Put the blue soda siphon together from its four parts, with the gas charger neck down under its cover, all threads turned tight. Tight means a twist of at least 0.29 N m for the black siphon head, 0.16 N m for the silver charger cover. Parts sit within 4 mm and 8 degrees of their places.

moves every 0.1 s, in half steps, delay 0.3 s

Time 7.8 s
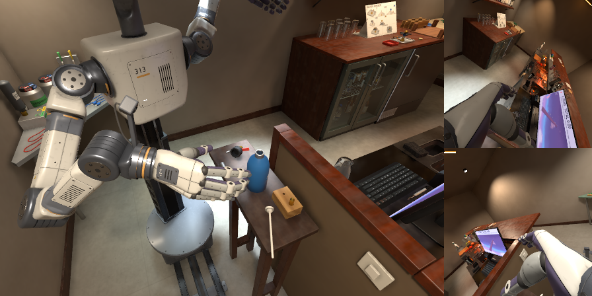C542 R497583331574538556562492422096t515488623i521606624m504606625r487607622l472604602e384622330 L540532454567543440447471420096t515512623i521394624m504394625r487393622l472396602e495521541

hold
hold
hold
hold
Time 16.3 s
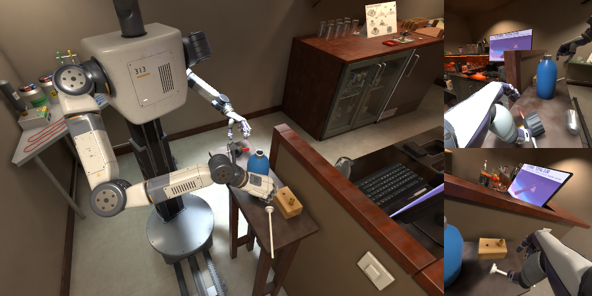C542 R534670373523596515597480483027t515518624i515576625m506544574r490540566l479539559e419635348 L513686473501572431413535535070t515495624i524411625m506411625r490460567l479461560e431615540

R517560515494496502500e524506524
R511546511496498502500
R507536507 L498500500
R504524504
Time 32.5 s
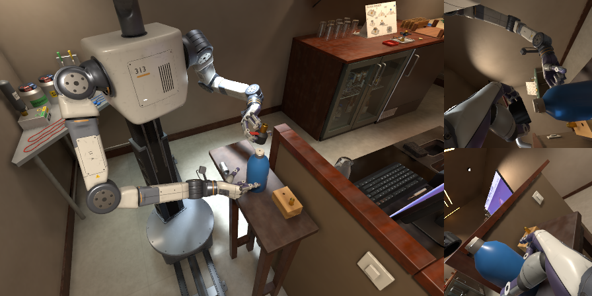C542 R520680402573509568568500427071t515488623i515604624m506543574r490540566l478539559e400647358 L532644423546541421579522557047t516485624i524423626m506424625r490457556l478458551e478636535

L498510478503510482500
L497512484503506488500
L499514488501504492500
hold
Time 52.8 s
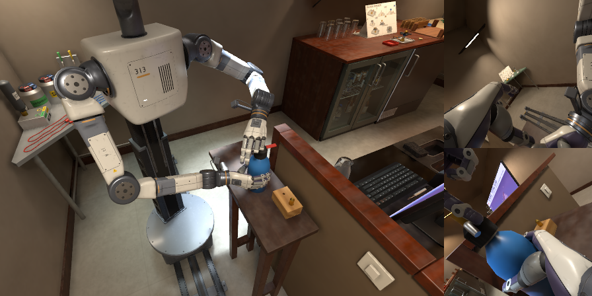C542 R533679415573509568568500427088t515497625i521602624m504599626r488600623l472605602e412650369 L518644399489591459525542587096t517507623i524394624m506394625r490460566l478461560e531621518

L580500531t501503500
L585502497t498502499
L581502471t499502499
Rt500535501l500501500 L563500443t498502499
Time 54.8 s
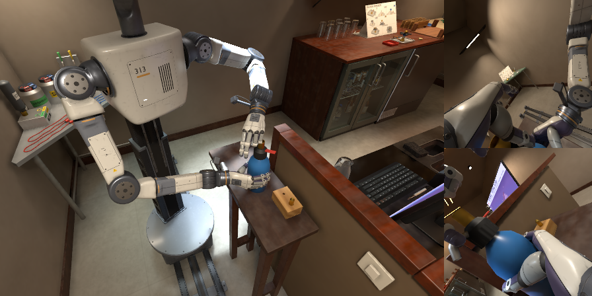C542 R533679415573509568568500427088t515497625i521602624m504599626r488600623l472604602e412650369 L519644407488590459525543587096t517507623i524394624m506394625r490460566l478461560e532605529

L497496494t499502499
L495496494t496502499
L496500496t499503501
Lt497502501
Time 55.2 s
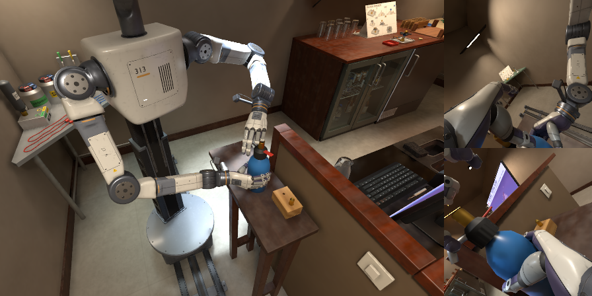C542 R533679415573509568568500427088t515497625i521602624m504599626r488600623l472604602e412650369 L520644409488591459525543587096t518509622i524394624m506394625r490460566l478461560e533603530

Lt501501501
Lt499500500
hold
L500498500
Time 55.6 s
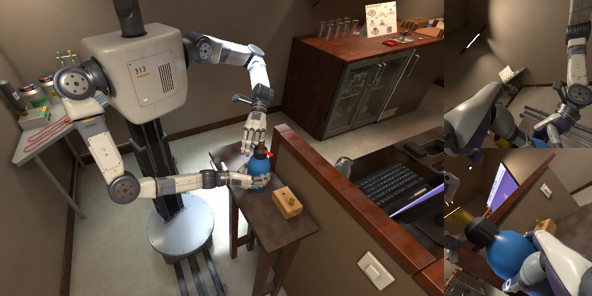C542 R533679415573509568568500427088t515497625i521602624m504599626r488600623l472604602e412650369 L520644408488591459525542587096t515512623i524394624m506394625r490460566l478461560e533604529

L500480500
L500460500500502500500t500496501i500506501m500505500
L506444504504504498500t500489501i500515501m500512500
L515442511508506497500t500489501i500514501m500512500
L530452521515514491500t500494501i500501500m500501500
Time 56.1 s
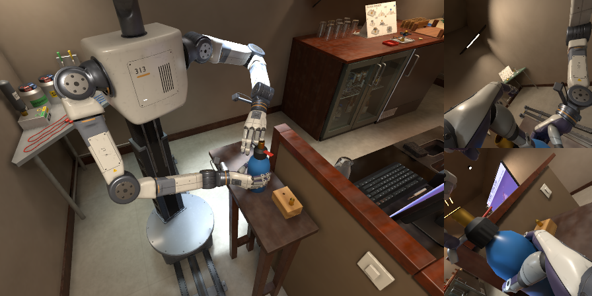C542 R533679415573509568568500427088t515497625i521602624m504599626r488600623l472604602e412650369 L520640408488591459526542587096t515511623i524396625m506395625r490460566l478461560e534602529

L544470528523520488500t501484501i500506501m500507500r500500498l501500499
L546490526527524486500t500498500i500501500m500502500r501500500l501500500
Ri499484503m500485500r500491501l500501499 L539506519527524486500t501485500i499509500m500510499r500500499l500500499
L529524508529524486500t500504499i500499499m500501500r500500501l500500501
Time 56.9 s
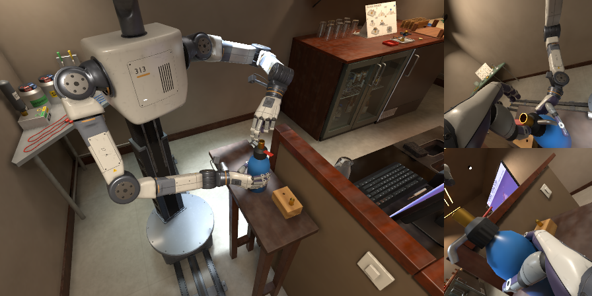C542 R533679415573509568568500427088t515497625i521602624m504599626r488600623l472605601e412650369 L532635415496599489552511585064t515491625i523412626m506412625r490460565l479461559e541603519

L500550494506504497500
L500546500
L500542500t500495500i500504500m500505500
L500536500t500494500
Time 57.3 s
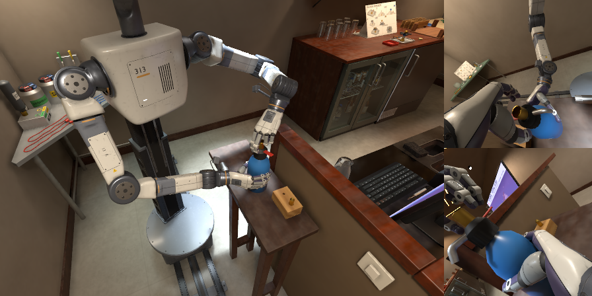C542 R533679415573508568568500427088t515497625i521602624m504599626r488600623l472605601e412650369 L533645413500600499559501580071t515496624i524410625m506410625r490460566l478461560e542609511

L500528500i500504500m500505500
L500518500t500495500i500505500m500505500
Lt500496500m500505500
Lt500496500i500505500m500505500
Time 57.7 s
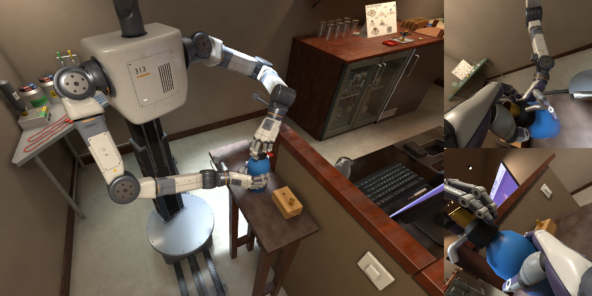C542 R533679415573509568568500427088t515497625i521602624m504599626r488600623l472605601e412650369 L533654413500600500559500580062t515491624i524414625m506415625r490460566l478461560e540612511

Lt500496500i500505500m500505500
Lt500501500i500505500m500505500
Li500505500m500505500
Li500505500m501500500
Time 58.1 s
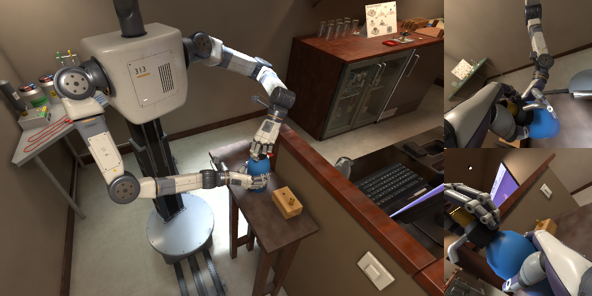C542 R533679415573509568568500427088t515497625i521602624m504599626r488600623l472605601e412650369 L533655413500600500559500580053t515488624i524419626m506420625r490460566l478461560e540613511

Lt500499500i500501500m501500500
Lt500484499i499506499m500506499r500500499l500500499
Lt502469494i499514497m499514496r500500497l501500497
Lt503458488i498521495m499520493
L500500500500508500500t503460488r500500497l501499497
L500500500500526500500t504459487i498523494m500521493r500500497l501500497
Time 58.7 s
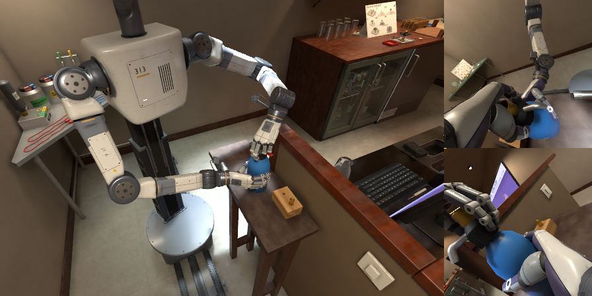C542 R533679415573509568568500427088t515497625i521602624m504599626r488600623l472605601e412650369 L533655413500600500559500580047t515486625i523424625m506424625r490460566l478461559e540613511

L500500500500548500500r500500497l500500498
L500500500500572500500r500500497l500500498
L500500500502590500500
L500500500502600500500r500499497l500499498
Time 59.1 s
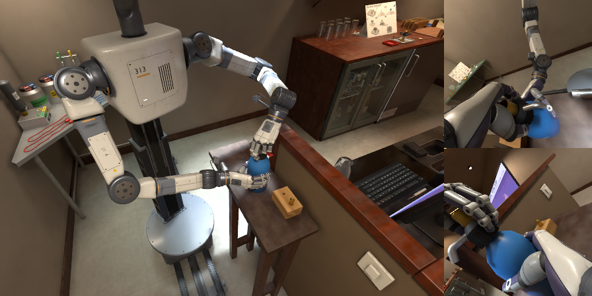C542 R533679415573509568568500427088t515497625i521602624m504599626r488600623l472605601e412650369 L533655413500600500568500573045t515485625i524424625m506425625r490460561l479460555e541614508

L500500500500602500500
L500500500500604500500e529474416
L500500500500606498500r499499499l500499498e539444419
L500500500502604498500e540422423
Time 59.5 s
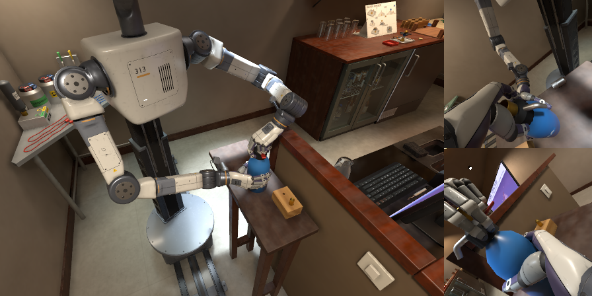C542 R533679415573508568568500427088t515497625i521602624m504599626r488600623l472605601e412650369 L532655413500600500598500519045t516485625i525424625m507425625r490460558l479460553e545617491

L500500500502604498500e534418427
L502500500502606500500r500499499e528412424
L502500500500604500500e522408430
L502500500500604500500e514404431
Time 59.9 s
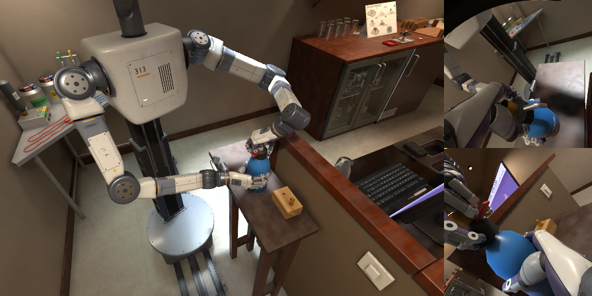C542 R533679415573508568568500427088t515497625i521602624m504599626r487600623l472605601e412650369 L532655414500600500586499449045t516485625i525425625m507425625r490459557l478459551e552603476

L500500500500600500500e507402438
L500500498500590500500e500414446
L500500498500572500500e497428460
Rt498535501i501483504 L502500500500550500500t497459486r500499500e496450472
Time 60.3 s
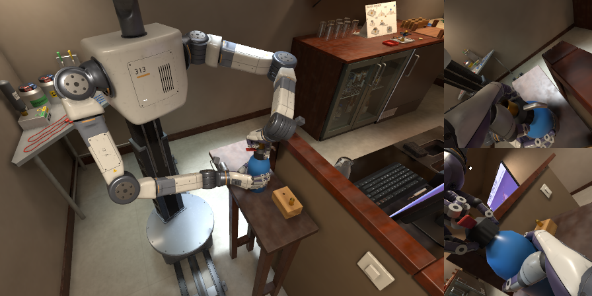C542 R533679415573508568568500427088t515497625i521602624m504599626r487600623l472605601e412650369 L533655414500600500539500408045t516485625i525425625m507425625r490458556l478459551e555590465

L502502500500530498500
Lt492459486
Lt491459486
hold
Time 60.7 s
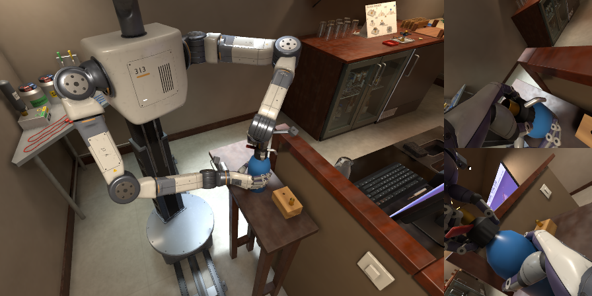C542 R533679415573509567568500426089t516498626i521604624m504599626r487600623l472605601e412651370 L533655414500600500487500401044t524485624i524424625m506427625r490457556l478459551e555574456

Lt489459486
hold
L500500498498512500500t488459486
L500500498498520500500
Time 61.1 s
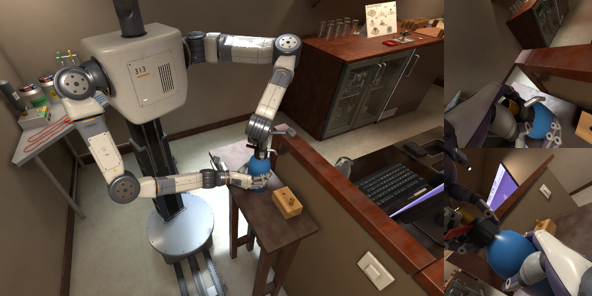C542 R533679415574508567567500426090t516498626i521604624m504599626r487600623l472605601e411651370 L533655414501600500484501401044t524485624i524424625m506426625r490457556l478459551e554574456

L500500498500518500500t487459485
hold
Lt486459485
hold
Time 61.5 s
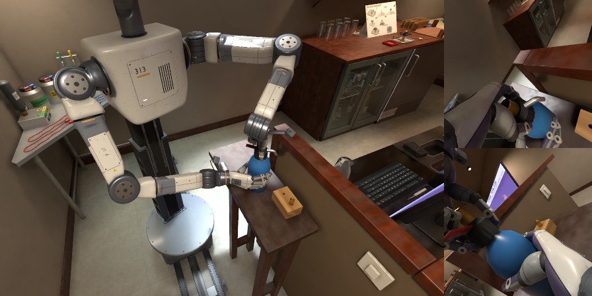C542 R533679415574508567567500426090t516498626i521604624m504599626r488600623l472605601e411651370 L533655414501600500478500402044t523485624i523425625m505426625r490457556l478459551e554574456

Lt485459485
Rt497535501i500480504r501491501 Lt495476495i499513498m501511497
Lt500498500i500501500m500501500
Lt500502500i500498500m500499500
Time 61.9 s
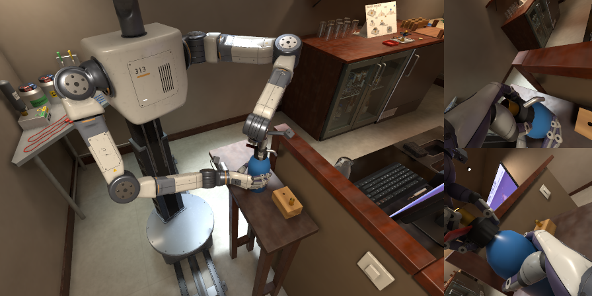C542 R533679415574508567567500426090t516498626i521604624m504599626r488600622l472605601e411651370 L533655414501600500477500403044t522485624i523425625m505426625r490457556l478459551e554574456

Lt499504500i500497500m500497500
Lt497509500i500492500m500492500r500501502l500501501
Lt495512499i500484499m501484499l500501503
Lt495508500i500490500m501488500r500502506l500501503
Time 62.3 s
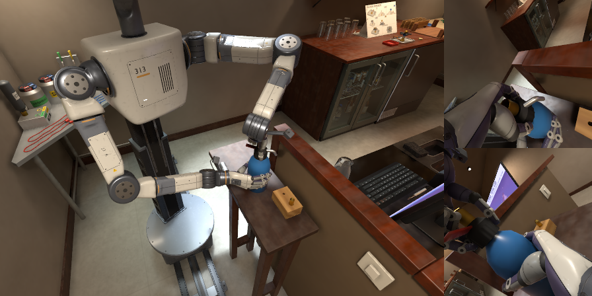C542 R533679415573508567568500426090t515497625i521604624m504599626r488600622l472605601e411650369 L533655414501600500476500403048t523486624i524422626m505424625r490457556l478459551e554574456

Lt496502500i500497500m501495500r500501504l501501506
L500492502t497499500l500500504
L500474502r500500502l500500503e502478506
L502456500t499489500i500509500m500510500r500501504l501501503e500464504
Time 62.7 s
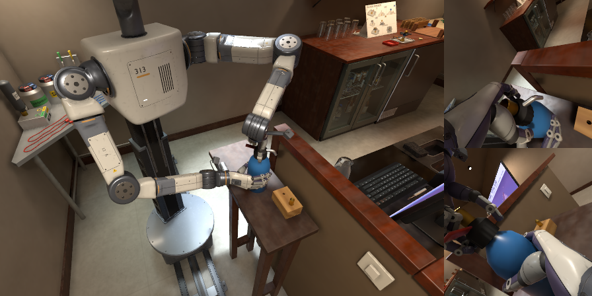C542 R533679415573508568568500427090t515497625i521604624m504599626r488600622l472605601e412650369 L533655414501600500475500403072t518497624i524409625m506410625r490459559l478460553e554574455

L502446500t499487500i500511500m500512500l501501502e498450504
L502438498500506502500t499488500i500511500m500512500e494440502
L504428494502518506500t500490500i500511500m500510500e492434503
L511434489503526508500t501493499i500504499m500504499e488432499
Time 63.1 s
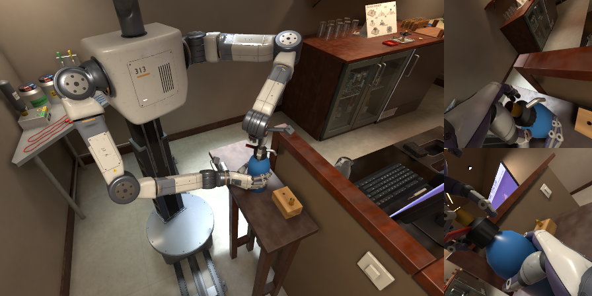C542 R533679415573508568568500427090t514497625i521604624m504599626r488600622l472605601e412650369 L533650414501600500475500403066t516494624i524413626m506413625r490460564l478461558e554570456

L516456481505532510500t501500500i500504500m500503500e489450493
L522480472505536510500t500499500i500503500m500502500e491474487
L527498466505538508500t501484497i499510499m500509498r500499498l500500498e494494481
L531510460505536508500t500497500i500502500m500502500r500500501l500499500
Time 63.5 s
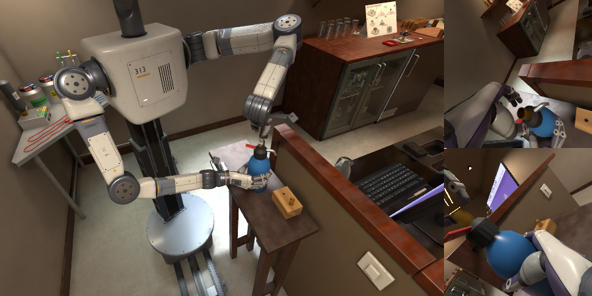C542 R533679415573508568568500427090t514497625i521604624m504599626r488600622l472605601e412650369 L534636412497600501463500407037t516478624i524426625m506427625r490460566l479461559e552555456

L534520457507536509500t499502501i500498500m500498501r500500501l500500501
L536530451507536507500
L538540447507536507500
L541546443507536507500
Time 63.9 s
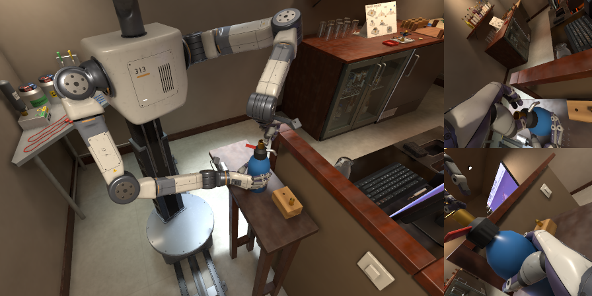C542 R533679415573508568568500427090t514497625i521604624m504599626r488600622l472605601e412650369 L539635405491599507440500420025t516472623i523432625m506431625r490460565l479461559e551555452

L543554441510536505500t500501500
Rt499535501r500491502 L545562438510538505500
L547570436510536505500
L547576438510532505500
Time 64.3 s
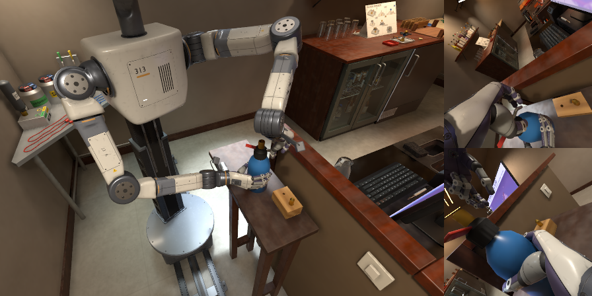C542 R533679415573508568568500427090t514497625i521604624m504599626r488600622l472605601e412650369 L547643395488598516422500437033t515477625i523429625m506428626r490460566l479461560e548561442

Rt500535501r500492501 L545580441510530503500
L538578449510526503500
L532572458508520501500e469570463
L525564470504516500500e478572478
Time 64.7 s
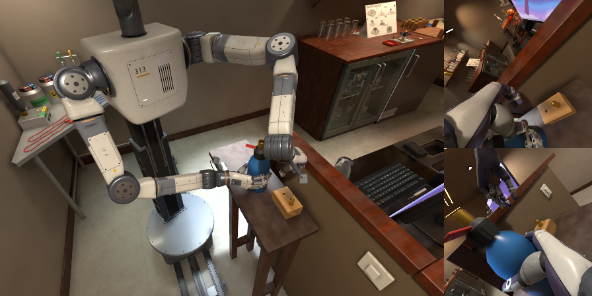C542 R533679415573508568568500427089t514497625i521604624m504599626r488601623l472605601e412650369 L557657383489596526410501457034t515478625i523429625m506428626r490460566l479461560e543572430

L517560483502512500500e483566489
L511550493e487548493
L504538498500504500500
L502524502
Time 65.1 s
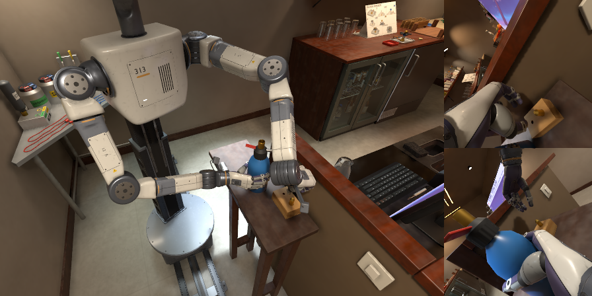C542 R533679415573508568568500427089t514497625i521604624m504599626r488601623l472605601e412650369 L562670376491594533405502469034t515478625i523429625m506428626r490460566l479461560e538583425

L500514502
hold
L500500500
Ri499480504
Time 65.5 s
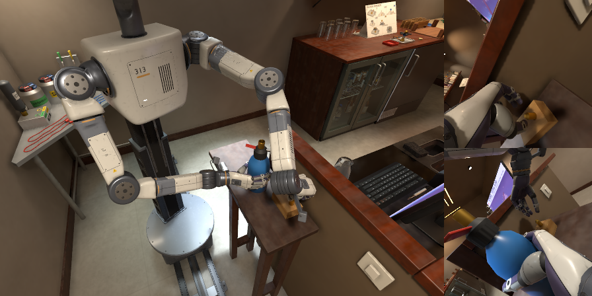C542 R533679415573508568568500427089t515497625i521604624m504599626r488601623l472605601e412650369 L564678375492594534404502473034t515478625i523429625m506428626r490460566l479461560e536590424

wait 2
L500502502
L500516506
L499532514498500502500
L497538516
L497538516498500502500t500495500i500504500m500505500
